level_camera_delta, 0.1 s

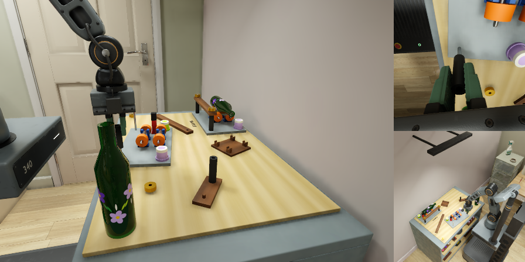R -202 206 519, 0 100 0, 94 0 34, 16. Base. Camera 317, 0 37 93, 100 -1 0

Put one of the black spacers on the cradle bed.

R500531500500500500496 B500500500
